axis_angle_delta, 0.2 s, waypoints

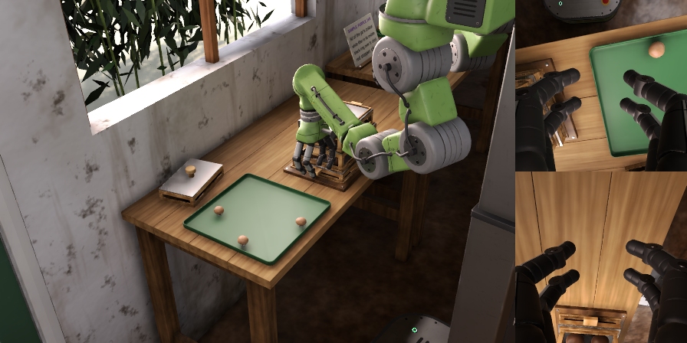R 549 -533 131, 0 0 -100, -96 -27 0, 54, tips 18 -35 147, 18 35 146, -18 35 147, -18 -35 146. L 397 90 131, -11 0 -99, 8 100 0, 46, tips 18 31 147, 18 -31 147, -18 -31 147, -18 31 147. Base. Camera -416 1125 960, 60 -59 -54, -73 -69 -5

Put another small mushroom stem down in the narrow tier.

right position: 0.0 0.0 0.0; rotation: -0.99 -0.16 -0.01 0.1; gripper: 5.4; thumb: 0.0 0.0 0.0; index: 0.0 0.0 -0.1; middle: 0.0 0.0 0.0; ring: 0.0 0.0 0.0
left position: -2.0 4.3 -2.9; rotation: 0.09 0.11 0.99 4.5; gripper: 4.6; thumb: 0.0 0.0 0.0; index: 0.0 0.0 0.0; middle: 0.0 0.0 0.0; ring: 0.0 0.0 0.0
base: 0.0 0.0 0.0
